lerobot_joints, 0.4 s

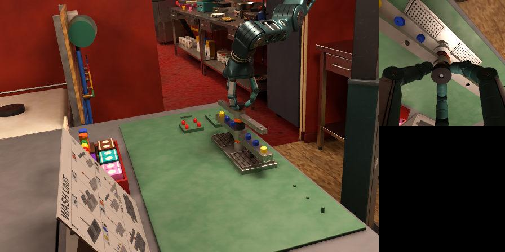R joints -87 57 38 -38 -110 -73, 175 535 1067, 0 0 -100, -87 49 0, 32, tips 0 -25 152, 21 12 152, -21 12 152. Torso joints 830. Base. Camera -399 1629 1487, 54 -76 -37, -83 -55 -9
{"j1.pos": -86.7, "j2.pos": 57.1, "j3.pos": 38.1, "j4.pos": -38.2, "j5.pos": -110.4, "j6.pos": -72.9, "grip.pos": 22, "thumb_x.pos": 0.0, "thumb_y.pos": -25.3, "thumb_z.pos": 152.1, "index_x.pos": 20.5, "index_y.pos": 11.8, "index_z.pos": 151.7, "middle_x.pos": -20.9, "middle_y.pos": 12.1, "middle_z.pos": 151.9, "t1.pos": 830.0, "forward.pos": 0.0, "left.pos": 0.0, "turn_left.pos": 0.0}

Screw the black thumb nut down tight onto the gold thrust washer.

{"j1.pos": -86.8, "j2.pos": 42.5, "j3.pos": 68.5, "j4.pos": -36.6, "j5.pos": -93.2, "j6.pos": -119.6, "grip.pos": 30, "thumb_x.pos": 0.0, "thumb_y.pos": -31.3, "thumb_z.pos": 152.1, "index_x.pos": 26.5, "index_y.pos": 14.8, "index_z.pos": 151.7, "middle_x.pos": -26.9, "middle_y.pos": 15.1, "middle_z.pos": 151.9, "t1.pos": 830.0, "forward.pos": 0.2, "left.pos": 0.0, "turn_left.pos": 0.0}
